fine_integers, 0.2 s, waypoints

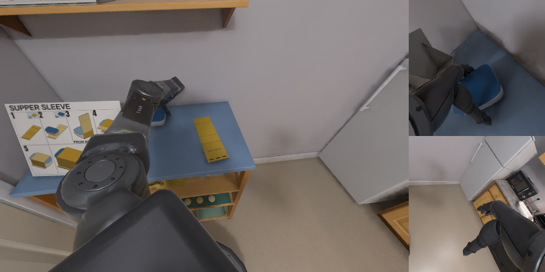R 341 -369 1179, 0 0 -100, 100 0 0, 96, tips 15 -12 123, 21 106 124, 4 106 125, -13 107 122, -28 104 102. L 322 761 887, -13 9 -99, 80 -58 -16, 96, tips 15 22 118, 21 -114 119, 4 -115 120, -12 -116 117, -28 -103 103. Base. Head 47 45. Camera 57 60 1413, 47 52 -72, 73 -68 -2
34116,-36855,117930,22212,22213,6,9600,1496,-1198,12308,2112,10565,12424,395,10619,12530,-1255,10669,12163,-2816,10436,10223,32169,76059,88715,-26699,-13707,1079,9600,1450,2156,11826,2102,-11436,11936,372,-11498,12048,-1245,-11572,11660,-2772,-10287,10307,0,0,0,8196,7839

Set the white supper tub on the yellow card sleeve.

34098,-36855,117936,22224,22225,16,9600,1493,-1193,12310,2112,10562,12425,393,10616,12531,-1256,10666,12164,-2816,10434,10224,32169,76058,88717,-26701,-13708,1078,9600,1550,1256,12326,2102,-10236,12536,372,-10298,12548,-1245,-10372,12160,-2772,-9387,10707,-11,10,0,8174,7843
